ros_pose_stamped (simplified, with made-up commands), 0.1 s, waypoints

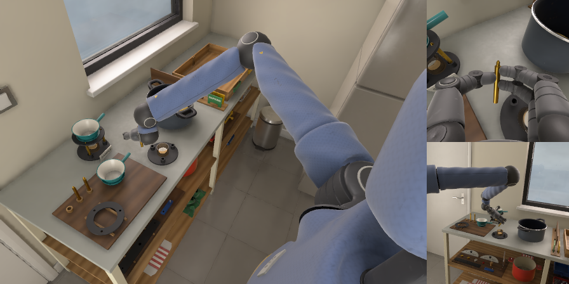R 919 -356 958, 68 -34 -65, -48 -88 -4, 4, tips 0 -15 158, 15 11 160, -15 12 160. Base. Camera 178 181 1825, 36 -59 -72, -80 -59 8
pose: {position: {x: 0.9188, y: -0.3563, z: 0.9583}, orientation: {x: 0.877, y: -0.233, z: 0.410, w: 0.087}}
gripper: {position: 0.0036}
thumb: {thumb_x: 0.0000, thumb_y: -0.0146, thumb_z: 0.1581}
index: {index_x: 0.0152, index_y: 0.0114, index_z: 0.1599}
middle: {middle_x: -0.0152, middle_y: 0.0116, middle_z: 0.1597}
base: {forward: 0.0000, left: 0.0000, turn_left: 0.000}

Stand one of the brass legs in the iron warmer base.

pose: {position: {x: 0.8982, y: -0.3613, z: 0.9689}, orientation: {x: 0.826, y: -0.210, z: 0.511, w: 0.111}}
gripper: {position: 0.0000}
thumb: {thumb_x: 0.0000, thumb_y: -0.0037, thumb_z: 0.1516}
index: {index_x: 0.0152, index_y: 0.0016, index_z: 0.1546}
middle: {middle_x: -0.0152, middle_y: 0.0028, middle_z: 0.1551}
base: {forward: -0.0001, left: 0.0000, turn_left: 0.000}
